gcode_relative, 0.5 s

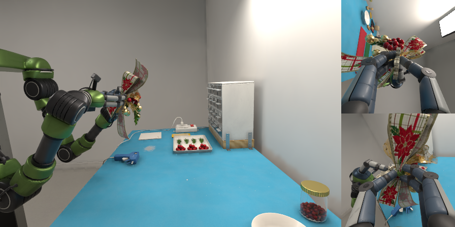R 598 -79 317, 60 80 -8, 74 -59 -31, 4, tips 0 -10 143, 12 15 147, -12 7 144. L 595 -14 309, 59 -81 8, -1 9 100, 0, tips 0 8 143, 12 -9 146, -12 -9 146. Camera 808 -790 364, -3 99 -17, 100 2 -6

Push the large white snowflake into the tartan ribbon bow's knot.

T1 G91 G1 X0.0 Y0.0 Z0.0 A0.0 B0.0 C0.0 S0.0
